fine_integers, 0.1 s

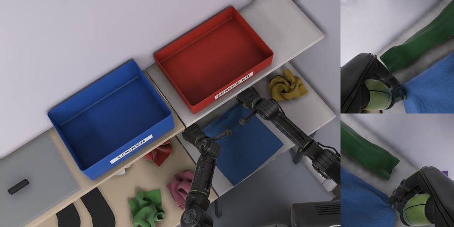R 645 -222 26, 15 0 -99, 99 -2 15, 0, tips 15 51 120, 22 56 125, 4 51 123, -12 50 121, -28 52 110. L 644 22 25, 14 0 -99, -99 0 -14, 0, tips 16 -42 125, 16 -54 126, 4 -47 125, -12 -47 122, -27 -49 110. Base. Camera 50 321 1932, 36 -13 -92, -55 -83 -10
64454,-22184,2629,21631,21215,1652,0,1471,5102,11998,2207,5583,12542,396,5141,12317,-1227,5008,12139,-2777,5200,10950,64431,2222,2509,-21458,21467,-1507,0,1646,-4227,12525,1647,-5416,12611,425,-4671,12501,-1227,-4687,12159,-2710,-4932,10956,0,0,0

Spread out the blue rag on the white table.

65308,-22195,2675,21665,21261,1416,0,1773,6544,11167,2003,4061,11880,455,4812,12155,-1227,5074,12138,-2770,5196,10951,65312,2182,2480,-21475,21501,-1457,0,1824,-7303,11020,1970,-3514,11809,531,-3942,12052,-1227,-4688,12162,-2747,-4976,10954,7,0,0
